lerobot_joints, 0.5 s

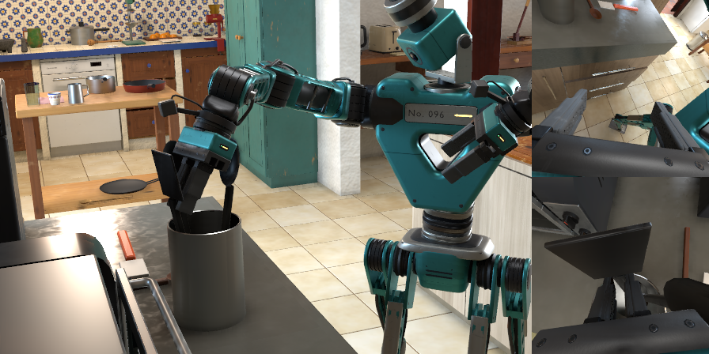R joints 109 16 -110 35 -89 73 44, 719 -270 212, 49 -21 -85, -42 -91 -2, 17. L joints 61 49 -32 128 -72 80 4, 342 79 218, 4 -76 -65, -95 -24 22, 94. Torso joints 207. Camera 1663 364 575, -86 -44 -28, -44 90 -4
{"right_j1.pos": 108.9, "right_j2.pos": 16.0, "right_j3.pos": -109.9, "right_j4.pos": 34.6, "right_j5.pos": -89.2, "right_j6.pos": 72.5, "right_j7.pos": 44.1, "right_grip.pos": 18, "left_j1.pos": 60.8, "left_j2.pos": 48.8, "left_j3.pos": -32.4, "left_j4.pos": 127.7, "left_j5.pos": -72.3, "left_j6.pos": 80.3, "left_j7.pos": 4.4, "left_grip.pos": 100, "t1.pos": 207.1}

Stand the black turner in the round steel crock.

{"right_j1.pos": 108.6, "right_j2.pos": 15.5, "right_j3.pos": -109.9, "right_j4.pos": 33.7, "right_j5.pos": -89.3, "right_j6.pos": 72.7, "right_j7.pos": 43.8, "right_grip.pos": 0, "left_j1.pos": 60.7, "left_j2.pos": 48.8, "left_j3.pos": -32.4, "left_j4.pos": 127.7, "left_j5.pos": -72.3, "left_j6.pos": 80.2, "left_j7.pos": 4.4, "left_grip.pos": 100, "t1.pos": 207.1}
